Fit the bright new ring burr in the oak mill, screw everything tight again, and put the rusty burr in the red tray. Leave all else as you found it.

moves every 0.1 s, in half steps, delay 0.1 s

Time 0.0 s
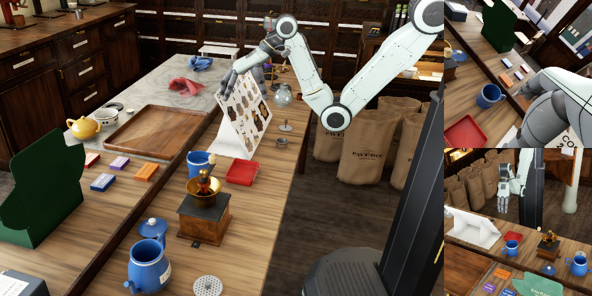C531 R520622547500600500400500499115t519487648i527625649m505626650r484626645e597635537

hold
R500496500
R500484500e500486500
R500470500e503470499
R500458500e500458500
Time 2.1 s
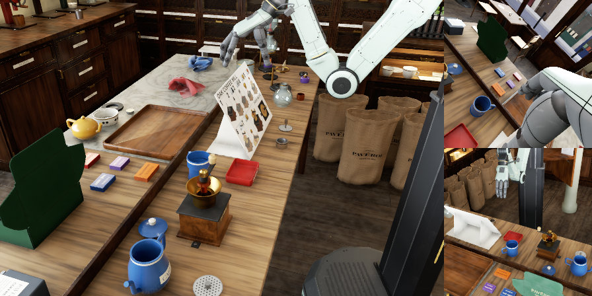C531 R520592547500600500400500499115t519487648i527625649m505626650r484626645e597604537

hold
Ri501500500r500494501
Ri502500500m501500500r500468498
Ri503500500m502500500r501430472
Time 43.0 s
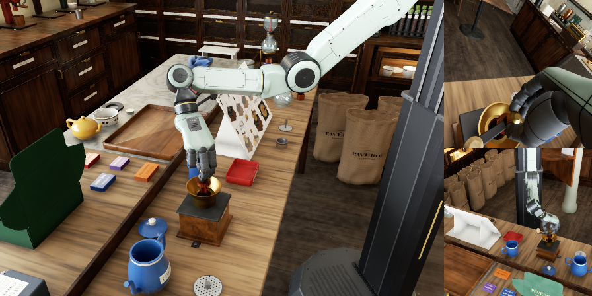C531 R486645468500600500528500404021t520534649i531575650m509575650r486551567e560591507

R502500501500578500500i500508499r501498507
R502500501500580500500t499498500i500506500r501497508
R501502498500580500500t499501500i500502500r501498508
R501502498499578502500i500499500m500500499r500499506
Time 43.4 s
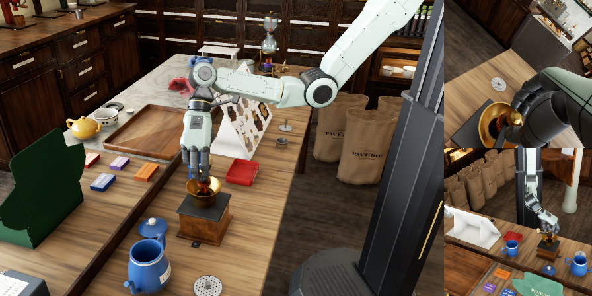C531 R486645468501600501463501407033t520530649i531582650m509581650r487548576e576603509

R501502498499574502500
R500500500500570500500
R500500500500568500500
R500502500502566501500
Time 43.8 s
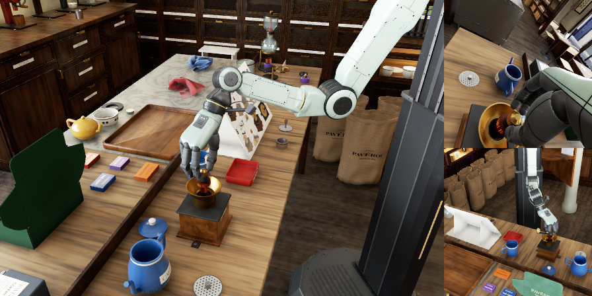C531 R486645468501600500424500435031t519531649i531581650m509581649r487548579e588610507

R501502498502566501500
R501502498502566501500
R501500498502566501500
R501502498501566498500
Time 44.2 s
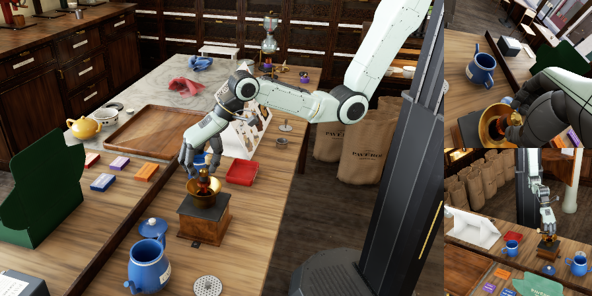C531 R486645468500600499402500481031t519531649i531581650m509581649r487548579e594612503

R498502499501566498500
R498502499503568500500
R501502498503570500500
R501500498501572498500
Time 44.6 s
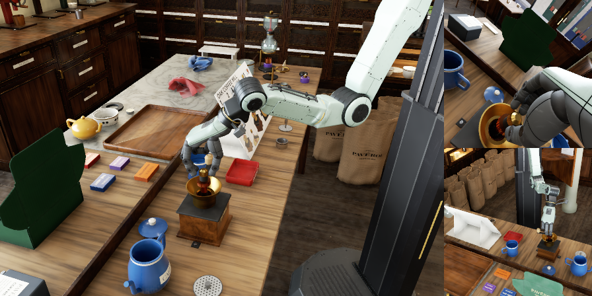C531 R486645468500600499405500531031t519531649i531581650m509581649r487548579e591610497

R500500500501574498500
R498500499501576498500
R498502499501580498500
R501502498502580497500
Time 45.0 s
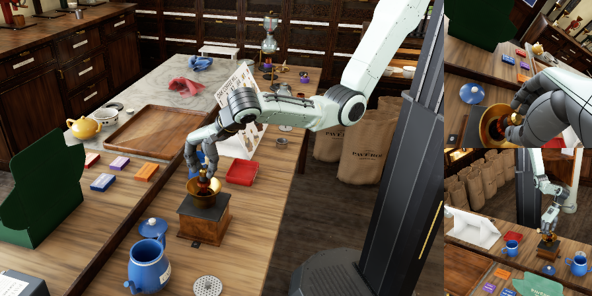C531 R486645468499600499437500578031t519531649i531581650m509581649r487548579e581602488

R501500498502578497500
R500498500501552498500
R502496501501520498500
hold
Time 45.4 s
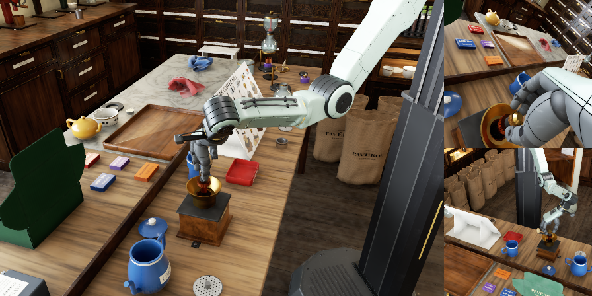C531 R486645468499600500478500598031t519531649i531581650m509581649r487548579e572594482

hold
R500500500t500502499
R498502499t500506499i500496500m500496500
Rt500505500
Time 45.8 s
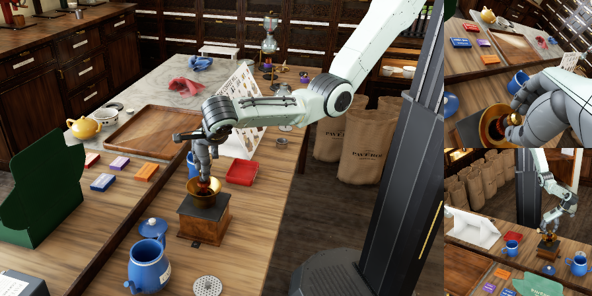C531 R486645468500600500479500598030t519532649i531581650m509581649r487548579e571594482

Ri500496500m500496500
R502500501500498500500t500498500i500495500m500496500
R502500501m500496500
Ri500495500m500496500
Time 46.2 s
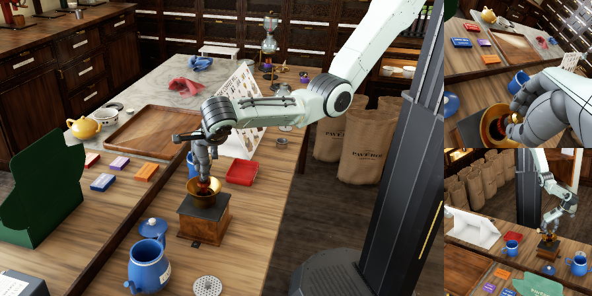C531 R486645468500600500478500598023t519534649i531575650m509576650r487548579e572594482

Ri500495500m500495500
R500500500500498500500i500495500m500501500
R501500498500492500500t500503499i499499499m499499499
R500500497500466500500t501509498i499497498m499497498r500501498
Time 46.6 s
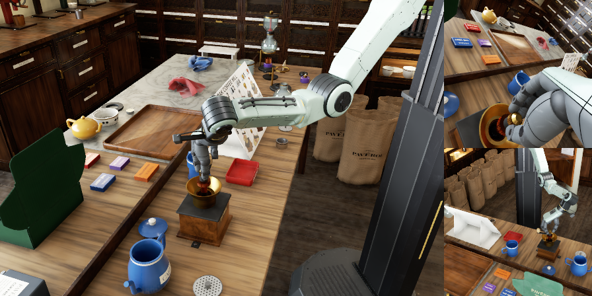C531 R486645468500600500477500597021t519532648i532571650m509574650r487548579e572595482

R500500497500436500500t501511498i498496498m499495498r500500496
R502500501500422500500t501507499i499497499
R502498501499422502500t500508499i499496499r500500497
R502500501499424502500t499509498i499494498m500495498r500500497
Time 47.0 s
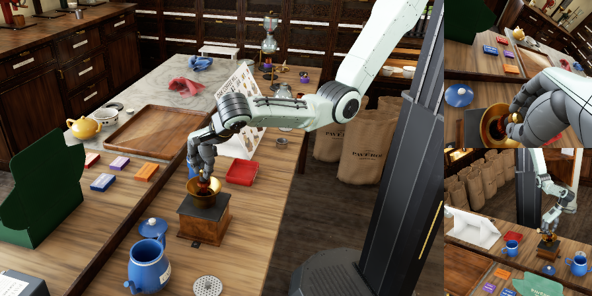C531 R486645468500600500429500571018t521536648i530572650m507573649r487548575e584605490

R502500501500424500500t499511497i499493498m500494498r500500497
R499500502500426500500t499512497r500501497
R499500502499430502500t499513497i499492498m500493498r500501497
R500500503497432500500r500501497
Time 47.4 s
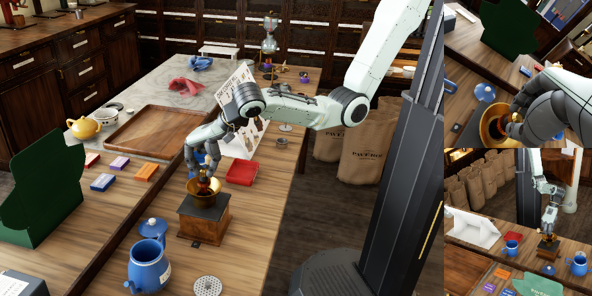C531 R486645468500600501404500529017t521536648i531571650m507572649r487549572e592610499

R500500503497432500500t498513496r500501497
R499500502500434500500
R499500502500434500500
R499500502498434499500m500493497r500501498
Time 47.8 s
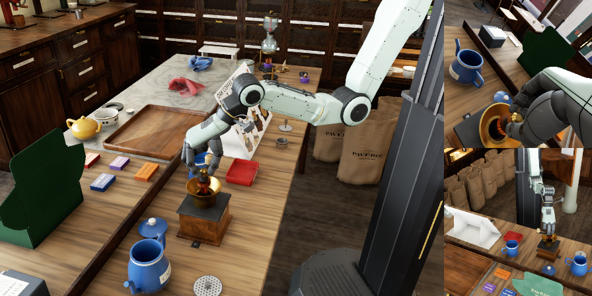C531 R486645468500600501402500478017t520536648i531571650m508572650r487550569e593611504

R499500502498434499500
R498500503498434499500
R498500503498434499500
R499500502498430499500
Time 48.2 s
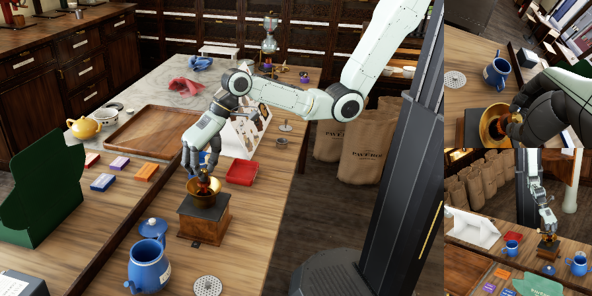C531 R486645468499600501425500433017t520536648i531571650m508572650r486551567e586609507

R498500503498428499500
R498500503500424497500
R496500502500422497500
R496500502500420497500
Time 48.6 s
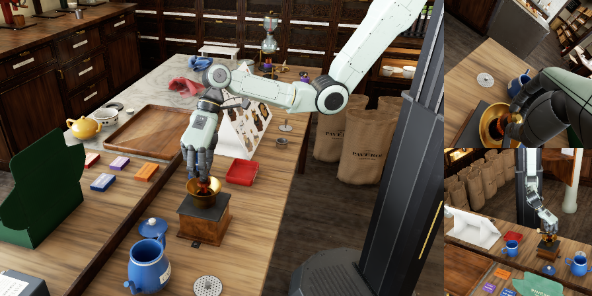C531 R486645468499600500479500402016t520536648i531571650m508572649r486551567e572601509

R496500502500422497500
R496500502500426497500t497513496
R497498500501432498500
R497498500501456498500
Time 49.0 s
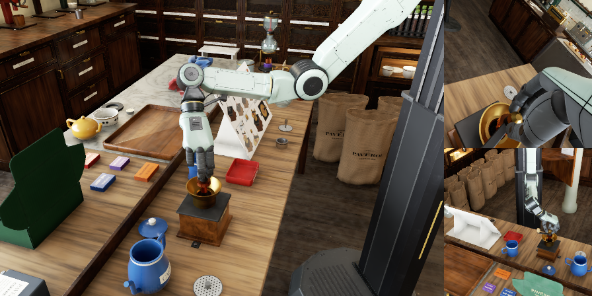C531 R487645468499600500529500404016t520536648i531571650m508572650r487551567e556588506

hold
hold
Rt497510497i499495498m500495498
Rt499504499i500498499m500498499
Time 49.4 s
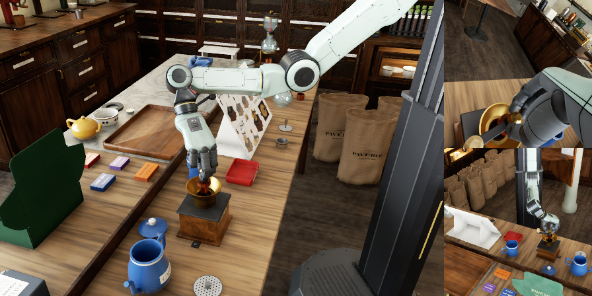C531 R487645468500600500541500409016t520536648i531571650m508572650r487551567e554585505

Rt501500500i500501500m500500499
R497500500500506500500t500499500m500501500
R497500500500532500500t500499500i500501500
R499500502501558498500t500499500m500501500
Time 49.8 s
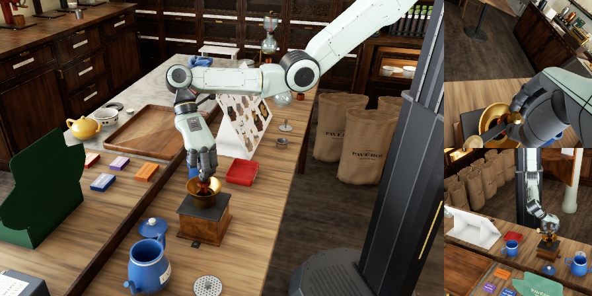C531 R486645468499600500537500407020t520535648i531573650m508574650r486551567e557588506

R502500501500570500500t500497500i499502500m500502500
R502500501500576500500t500494500i499506500m500507500r500499503
R500500500500580500500i499509499r500499506
R500500500500580500500t499498500i500506499r500499508
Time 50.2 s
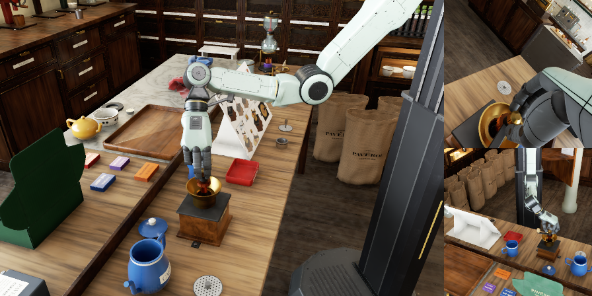C531 R486645468500600501483501401028t520531648i531577650m508578650r487551568e572601509

R501502498499576502500i500502500r500499507
R501502498499574502500t500502500r500499506
R501500498500572500500r500499504
R500500500500568500500r500499503
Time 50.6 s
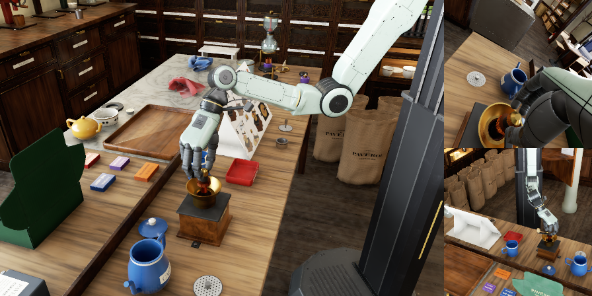C531 R486645468500600500432500427032t520530648i531581650m508581650r487549577e586609507

R500502500502566501500
R501502498502564501500
R501502498500564500500
R500502500501566498500
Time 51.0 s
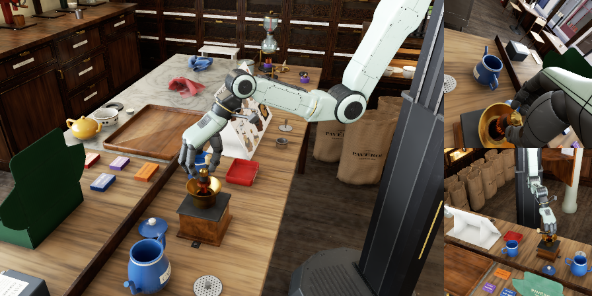C531 R486644468500600499405500469031t520531648i531581650m508581650r487548579e593611505

R500502500503566500500
R500502497503566500500
R501502498501570498500
R501502498501572498500
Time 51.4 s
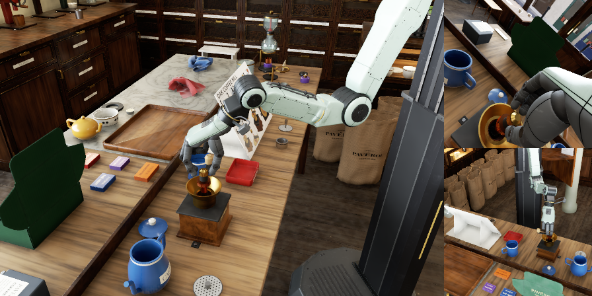C531 R486645468500600499403500526031t520531648i531581650m508581650r487548579e592610499

R498500499503574500500
R498502499503576500500
R501502498501576498500
R501500498501578498500
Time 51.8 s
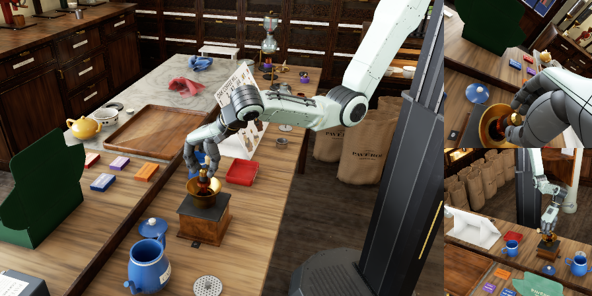C531 R486645468499600499428500569031t520531648i531581650m508581650r487548579e584605490

R500500500502580497500
R500498500502574497500
R501498498501546498500
R500498500500516497500
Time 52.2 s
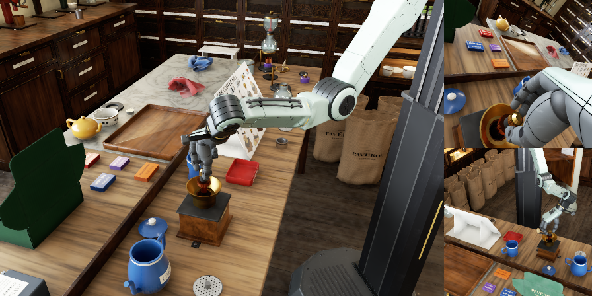C531 R486645468499600500475500597031t520531648i531581650m508581650r487548579e572595482

R502500501500502497500
hold
Ri500498500m500499500
Rt500503500i500495500m500495500
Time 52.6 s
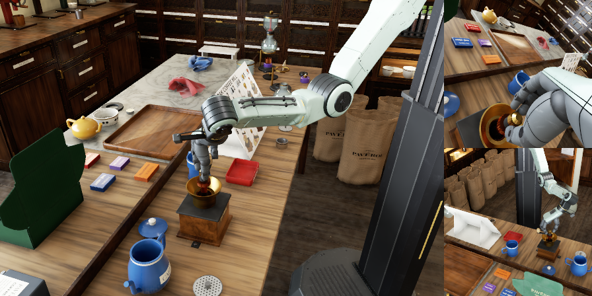C531 R486645468500600500478500597031t520531648i531581650m508581650r487548579e572594482

Ri500495500
R502500501500498500500t500503500i500495500m500495500
Rt500503501i500495500m500495500
Ri500495500m500495500
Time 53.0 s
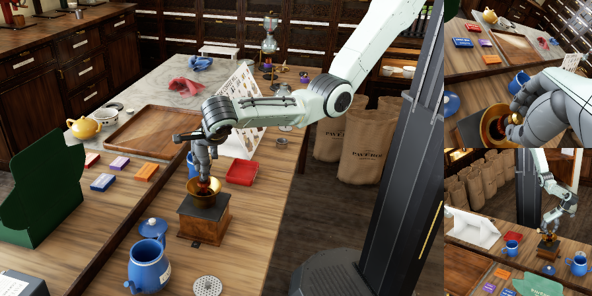C531 R486645468500600500477500597023t520534648i531575650m508576650r487548579e572594482

Rt499498500i500495500m500495500
Rt500503499i500498499m500499499
R498500499500498500500t500510497i499497498m500497498r500500498
R500500497t501516496i499495498m500495497r500500496
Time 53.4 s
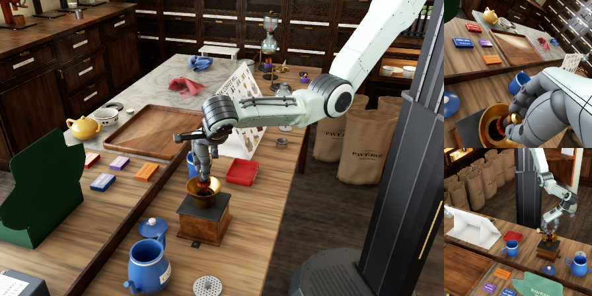C531 R486645468500600500476500597019t520534649i531572650m508573650r487548579e572595482

R501500498500494500500t501516496i499494498m500494497
R500500500500466500500m500493497r500500496
R500500500500436500500i499493498r500500497
R500498500500422500500r500500497
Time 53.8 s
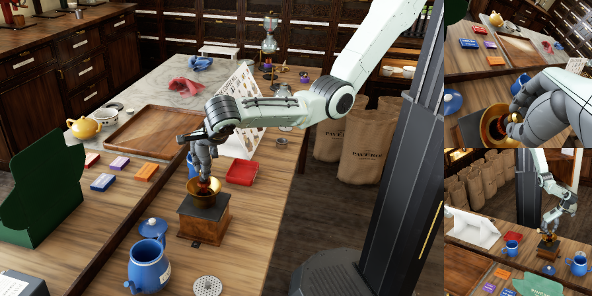C531 R486645468500600500459500591017t520536648i531572650m508573649r487548575e578600486

R500500500500420500500r500501497
R499500502499422502500
R500500500499422502500r500501497
R500500500499424502500
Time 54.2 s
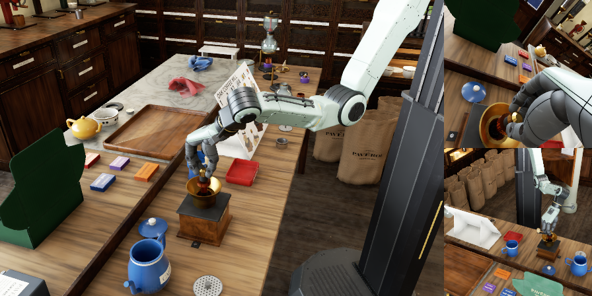C531 R486645468500600500415500552017t520536648i531572650m508573649r487549571e590608495

R499500502499428502500t501514496r500501497
R499500502500430500500
R500500500500432500500
R500500500498434499500r500502499
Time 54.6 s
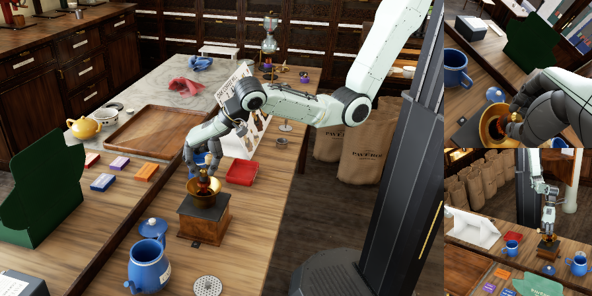C531 R486645468500600501400500500017t521536648i531572650m508573649r487550568e594611502

R499500502498436499500
R499500502499434502500
R500500500499432502500
R500500500498432499500
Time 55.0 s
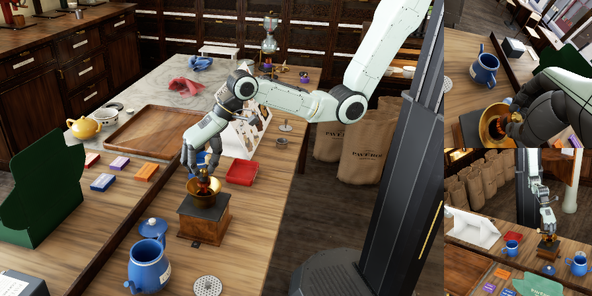C531 R486645468499600500413500451017t521536648i531572650m508573649r487552567e590611507

R500500500500432497500
R500500500501430498500
R500500500500426500500
R500500500500424500500
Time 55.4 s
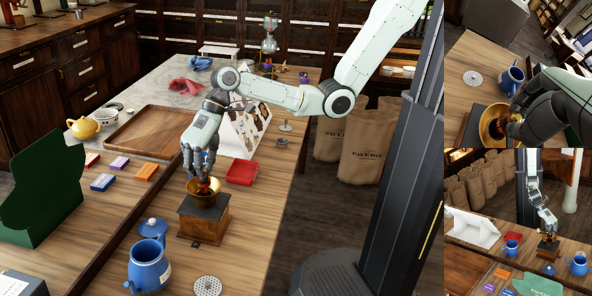C531 R486645468500600500449500414017t521536648i531572650m508572649r487552567e579605509

R499500502500422497500
R500500500500420497500
R500500500501422498500
R500500500501428498500
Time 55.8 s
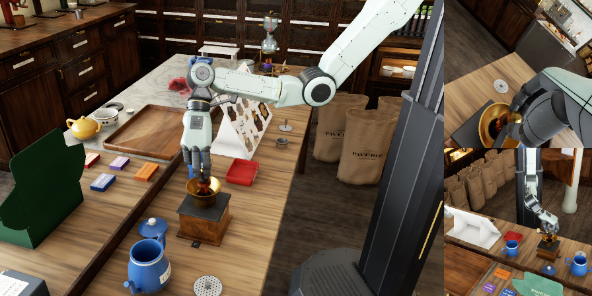C531 R486645468500600499506500400017t521536648i531572650m508572649r487552567e562594508

R500498500501440498500
R500498500501466498500
hold
R502500501502498501500t498514496
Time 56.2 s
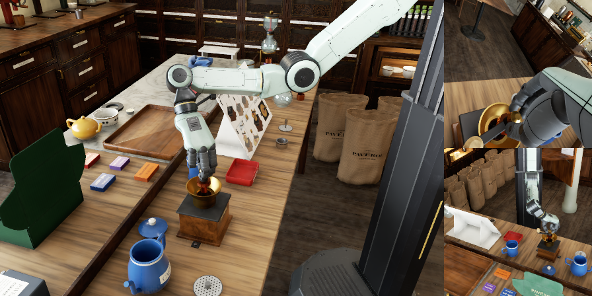C531 R486645468500600499540499408017t522537648i531572650m508572649r487552567e554585506

hold
R500500500
Rt499509498i499495499m500496499
Rt500502500i500499500m500499500
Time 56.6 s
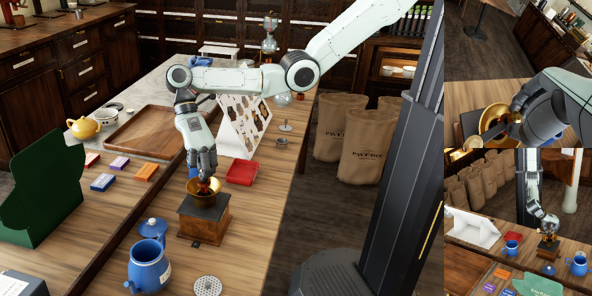C531 R486645468500600500541500409018t521536649i531573650m508573650r487552567e554585505

Rt500499500i500501500m500501500
R500500500500502500500
R500500500500510500500t500499499i500501499m500501499
R500500500500536500500t500499500i500501500
R500500500500560500500t500497500i500504500m500504500
